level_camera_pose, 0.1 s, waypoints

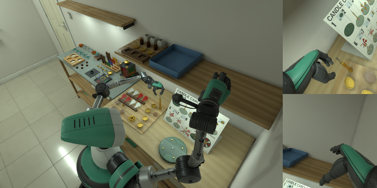R 226 456 481, 18 64 75, 58 -68 45, 96, tips 15 -12 123, 21 106 124, 4 106 125, -13 107 122, -28 104 102. L 58 976 988, 1 100 -3, -98 0 -20, 26, tips 15 -25 124, 24 -66 126, 6 -67 125, -10 -40 66, -21 -39 60. Base. Camera 1133, -6 70 71, 100 9 0
R557614370518564575558432545096t500500500i500500500m500500500r500500500l500500500 L514744497501600497402500480026t500500500i500500500m500500500r500500500l500500500 B500500500

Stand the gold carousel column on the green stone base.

R557614370518564575558432544096 L515744496501600497402501480023t500498500i500500499m501501500r500500501l500500499
